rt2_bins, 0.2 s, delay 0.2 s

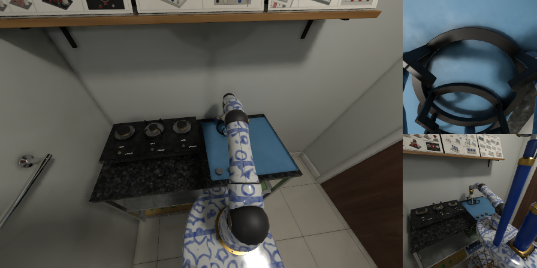R 686 -139 23, 0 -9 -100, 94 -33 3, 142, tips 0 -81 146, 70 40 146, -71 41 145. Base. Camera 17 141 761, 64 -9 -76, -13 -99 0

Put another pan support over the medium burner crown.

0 128 126 135 128 128 128 17 128 128 128 128 128 128 128 128 128 128 128 128
